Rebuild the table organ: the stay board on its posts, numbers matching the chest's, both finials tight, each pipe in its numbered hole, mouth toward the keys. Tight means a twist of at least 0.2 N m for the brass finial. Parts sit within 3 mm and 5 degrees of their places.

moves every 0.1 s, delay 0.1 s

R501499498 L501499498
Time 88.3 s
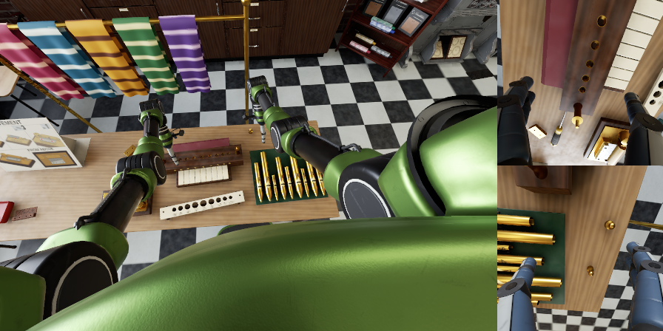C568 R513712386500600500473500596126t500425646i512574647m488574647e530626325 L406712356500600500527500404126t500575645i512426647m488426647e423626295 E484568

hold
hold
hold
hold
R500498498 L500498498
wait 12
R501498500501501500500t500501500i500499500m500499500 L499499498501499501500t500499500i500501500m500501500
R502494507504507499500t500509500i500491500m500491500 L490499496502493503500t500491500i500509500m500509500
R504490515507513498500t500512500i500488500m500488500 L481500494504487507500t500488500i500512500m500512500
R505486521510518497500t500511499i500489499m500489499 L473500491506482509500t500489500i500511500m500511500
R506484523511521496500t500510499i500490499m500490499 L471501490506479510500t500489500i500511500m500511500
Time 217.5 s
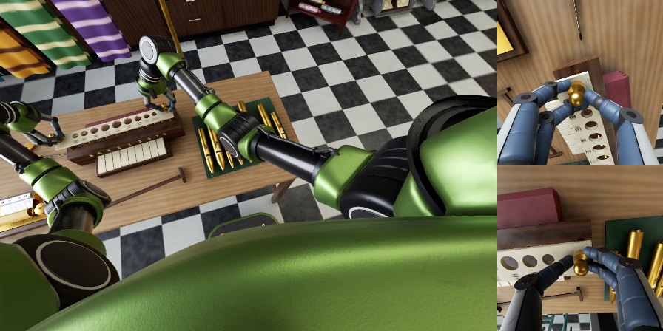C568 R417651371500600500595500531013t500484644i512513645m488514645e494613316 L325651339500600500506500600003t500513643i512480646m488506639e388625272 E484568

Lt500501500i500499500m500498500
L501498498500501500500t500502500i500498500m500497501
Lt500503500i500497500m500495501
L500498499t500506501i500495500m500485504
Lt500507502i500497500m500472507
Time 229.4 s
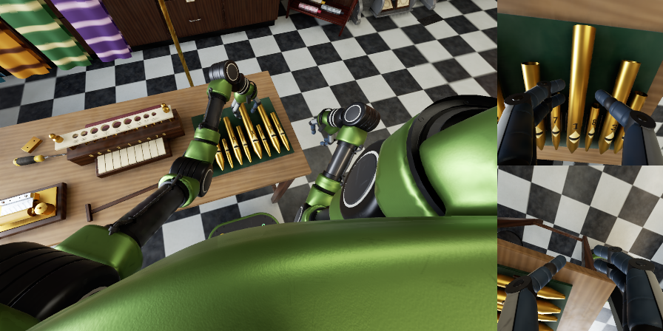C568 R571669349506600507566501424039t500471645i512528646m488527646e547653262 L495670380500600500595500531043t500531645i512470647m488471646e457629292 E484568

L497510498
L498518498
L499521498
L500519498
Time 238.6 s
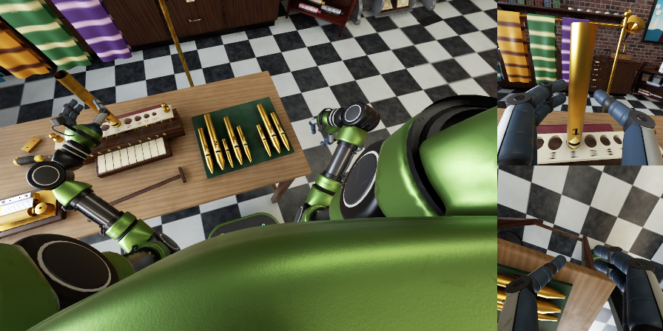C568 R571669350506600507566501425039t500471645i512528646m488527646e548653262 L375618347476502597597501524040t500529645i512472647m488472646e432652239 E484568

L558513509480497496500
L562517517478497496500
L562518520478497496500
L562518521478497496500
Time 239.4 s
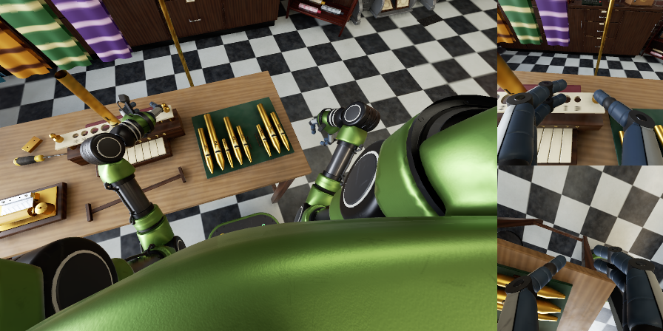C568 R571669350506600507566501424039t500471645i512528646m488527646e547653262 L413630356471547584595506529039t500529645i512473647m488473646e438653239 E484568

L562519522477497496500
L563518522477497495500
L563519522477497495500
L562518522477497495500
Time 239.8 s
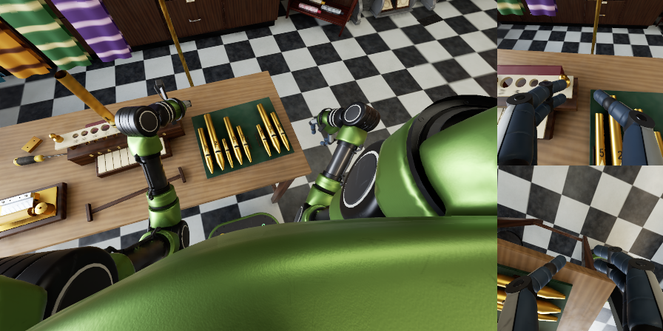C568 R571669350506600507566501424039t500471645i512528646m488527646e547653262 L433637363471568567595510531039t500529645i512473647m488473646e439650253 E484568

L562519522477497496500
L562518523477497496500
L562519523477497496500
L562519523478497495500
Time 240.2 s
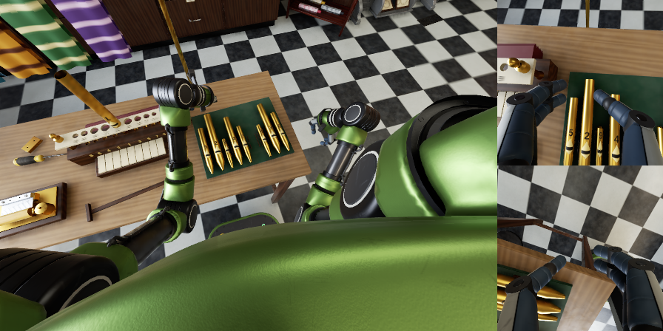C568 R571669350506600507566501424039t500471645i512528646m488527646e547653262 L457645371472586542594515531039t500529645i512473647m488473646e447642275 E484568

L562519522478497495500
L561519522478497495500
L561519523478497496500
L561520523478497495500
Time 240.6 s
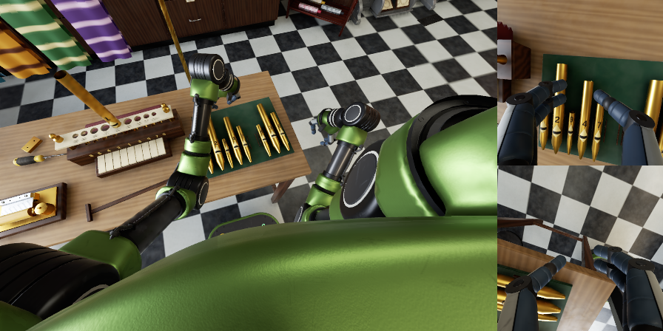C568 R571669349506600507566501424039t500471645i512528646m488527646e547653262 L475651378475595520593518531039t500529645i512473647m488473646e454634287 E484568

L558519522479497495500
L541513514485497496500
L521506507
hold
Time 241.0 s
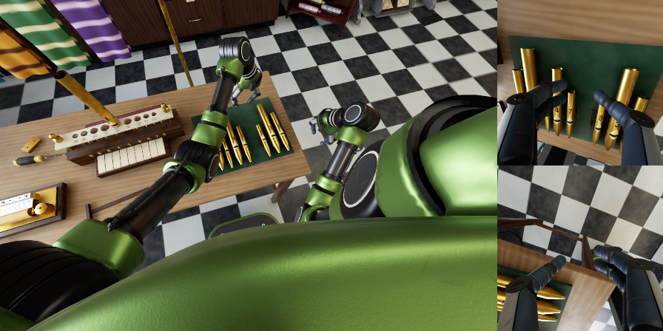C568 R571669349506600507566501424039t500471645i512528646m488527646e547653261 L494658384478597495593522529039t500529645i512473647m488473646e463618301 E484568

hold
hold
hold
hold
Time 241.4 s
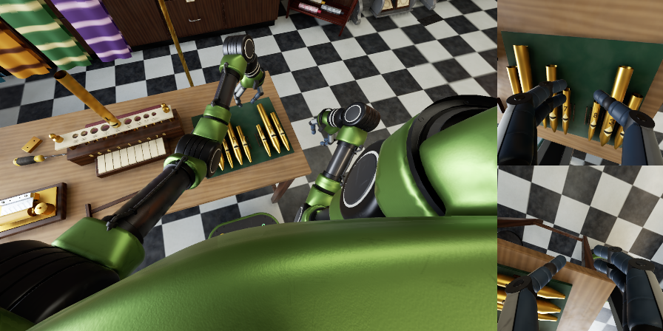C568 R571669349506600507566501425039t500471645i512528646m488527646e547653262 L496658385479598493593522530039t500529645i512473647m488473646e464616303 E484568

hold
hold
L498499498
hold
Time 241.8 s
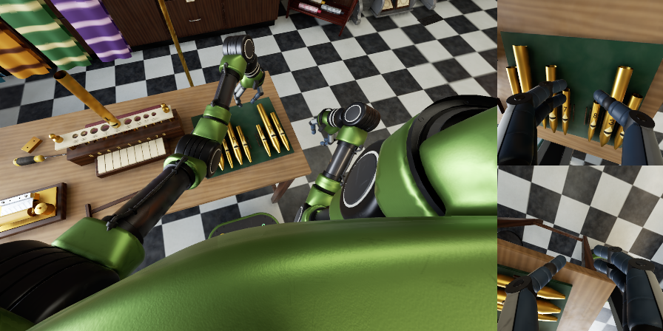C568 R571669349506600507566501425039t500471645i512528646m488527646e547653262 L496658385480598493593522530039t500529645i512473647m488473646e464616303 E484568

hold
hold
B500499500
B500491500
L500499499 B501477500
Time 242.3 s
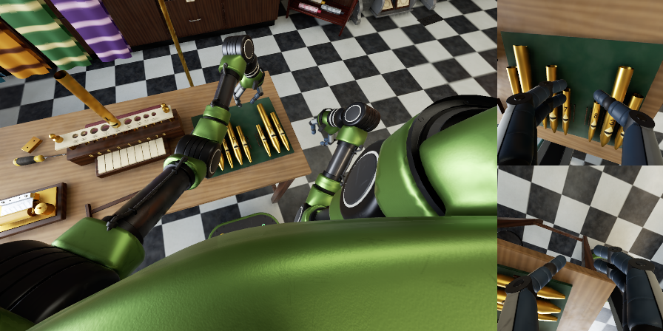C568 R571669349506600507566501425039t500471645i512528646m488527646e548653262 L496658385480598493593521530039t500529645i512473647m488473646e465616303 E484568

B501464500
B501460499
B501464499
B501477500
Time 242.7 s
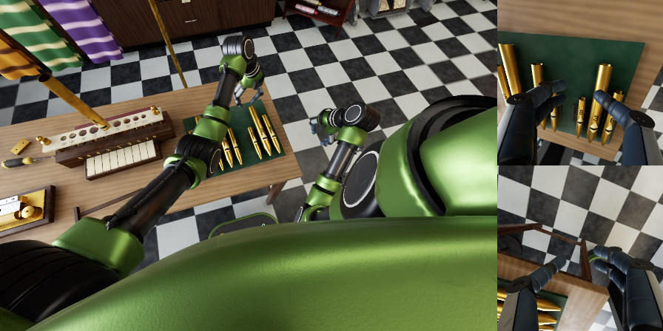C568 R571669349506600507566501424039t500471645i512528646m488527646e547653262 L496658385480598493593521529039t500529645i512473647m488473646e465616303 E484568

hold
hold
hold
hold
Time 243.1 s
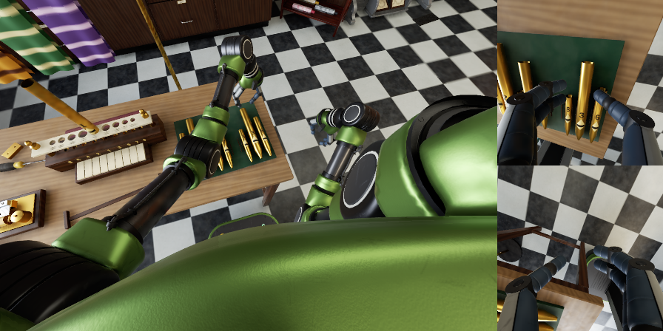C568 R570669349506600507566501425039t500471645i512528646m488527646e546653261 L495658385480598493593522530039t500529645i512473647m488473646e463617302 E484568

hold
hold
hold
hold
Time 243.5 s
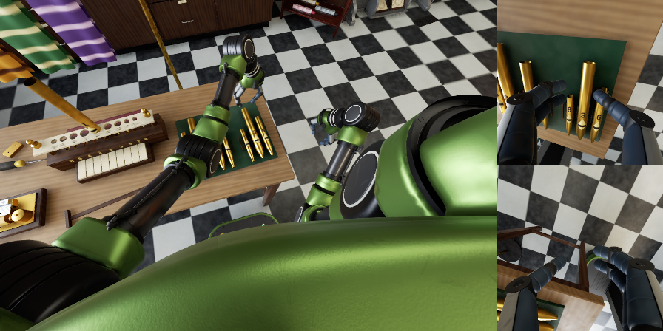C568 R571669349506600507566502425039t500471645i512528646m488527646e547653262 L496658385479598493593522529039t500529645i512473647m488473646e464616303 E484568

hold
hold
hold
hold
